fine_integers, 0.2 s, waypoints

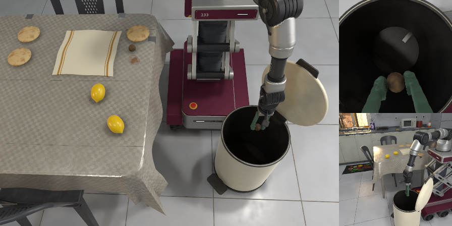R 531 207 548, 0 0 -100, 5 -100 0, 28. Camera 1163 -106 1745, -50 -7 -86, -5 100 -6
53090,20670,54794,31398,775,67,2818

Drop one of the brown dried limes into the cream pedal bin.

52914,21092,50583,31418,775,162,2501
